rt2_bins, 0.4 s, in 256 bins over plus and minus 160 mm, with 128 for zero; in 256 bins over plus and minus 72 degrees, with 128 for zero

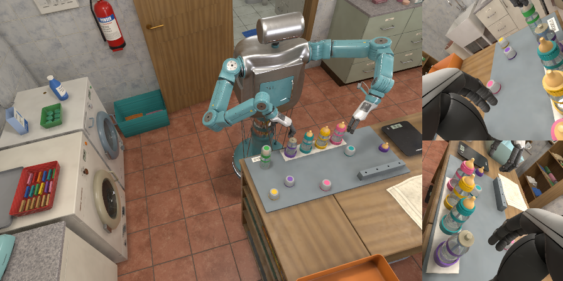R 441 -104 1070, 0 -1 -100, 53 85 -1, 64, tips 16 7 124, 21 86 126, 4 86 125. L 513 235 1070, -1 0 -100, -54 84 0, 58, tips 15 -10 124, 21 -83 125, 4 -83 125. Base. Camera 1209 -559 2063, -64 9 -76, 24 97 -9

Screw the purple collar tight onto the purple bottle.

0 128 128 128 128 128 128 85 128 128 128 128 128 128 128 128 128 128 128 128 128 128 128 99 128 128 128 128 128 128 128 128 128 117 127 128
